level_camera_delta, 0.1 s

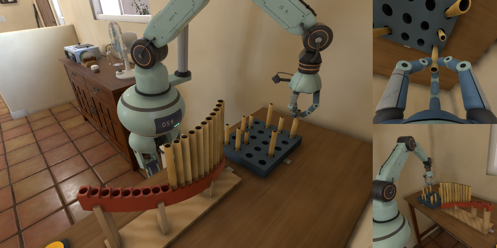R 370 380 650, 0 100 0, 85 0 53, 13, tips 0 -15 145, 12 7 145, -13 8 145. Base. Camera 520, -3 52 85, 100 7 0

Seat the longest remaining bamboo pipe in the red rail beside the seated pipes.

R500500500500500500487t500511495i486492493m514492492
